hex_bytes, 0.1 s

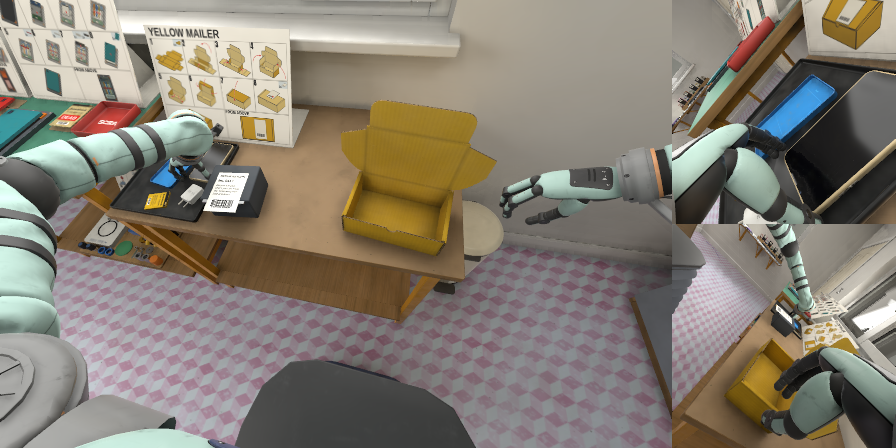R 273 359 221, -16 99 7, -90 -17 39, 24, tips 12 21 104, 18 57 105, 3 58 105. L -420 516 474, 0 100 0, 97 0 -23, 76, tips 13 5 104, 18 -84 105, 3 -84 105. Base. Head 14 45. Camera 1243, -5 86 51, 100 6 0

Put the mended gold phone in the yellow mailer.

800800800800800800B4380080080080080080080080080084C814805802802835123800800800800800800800800800800800800800800
